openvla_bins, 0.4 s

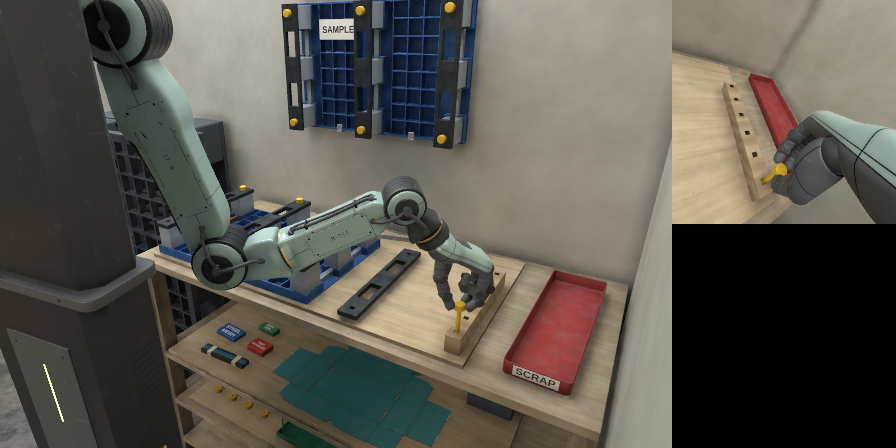R 246 152 943, 4 91 41, 99 -7 8, 17, tips 19 37 148, 31 72 150, 9 73 150, -14 52 68. Base. Camera 1447, -3 -92 -40

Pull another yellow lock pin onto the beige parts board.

128 124 126 128 128 128 99 129 117 128 128 141 128 128 141 128 129 125 136 128 128 128
